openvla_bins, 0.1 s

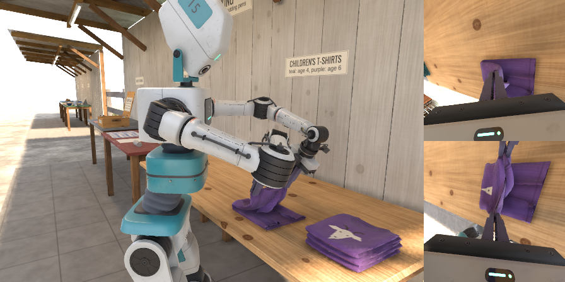R 165 193 1115, -19 77 61, 45 62 -64, 5. L 307 178 1198, -30 78 54, 42 62 -66, 5. Base. Camera 506, 0 -98 -18

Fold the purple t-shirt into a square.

128 128 127 128 128 128 6 128 128 127 128 128 129 7 128 128 128
